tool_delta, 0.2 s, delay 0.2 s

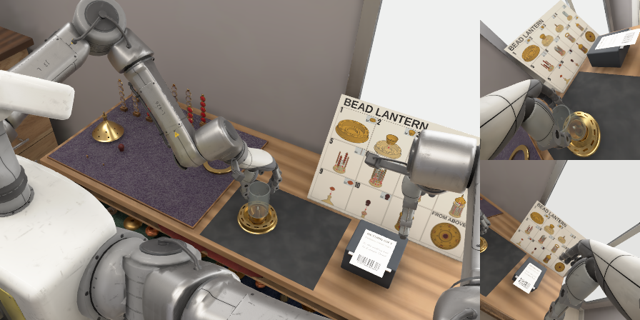R 318 618 567, 0 100 0, 50 1 86, 104, tips 9 -10 133, 25 112 135, 6 113 135, -11 113 131. L 62 832 815, -1 100 1, -87 0 -49, 49, tips 13 -17 134, 26 -83 135, 7 -83 135, -11 -47 60. Base. Camera 939, 1 67 75, 100 -2 0

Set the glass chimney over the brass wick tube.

R500500500t500500500i500500500m500500500r500500500 L499499517502496500485t501488499i499505500m500506499r500501500 B500500500
